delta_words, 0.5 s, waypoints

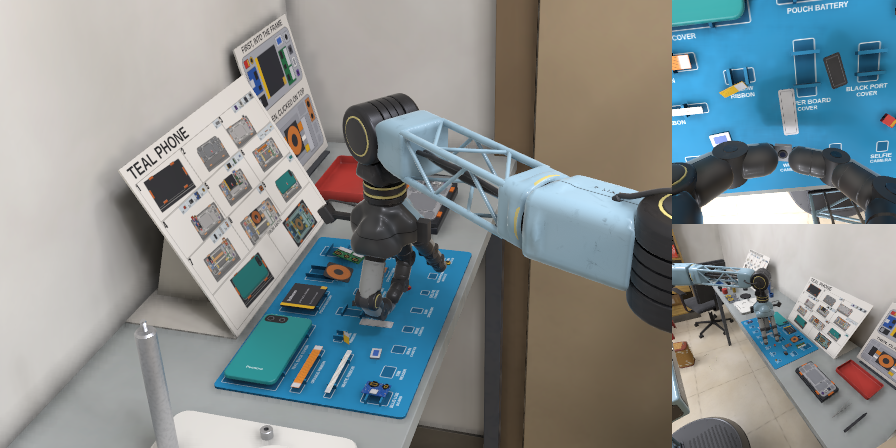R 29 718 1112, -1 100 1, 47 0 88, 8, tips 0 -17 158, 30 121 161, 0 14 160, -30 121 160. Camera 759, -3 46 89, 100 7 0

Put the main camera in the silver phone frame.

R right 35 up 26 away 193 tipaway 3 ccw 4 close 1t500501499i500500500m500500500
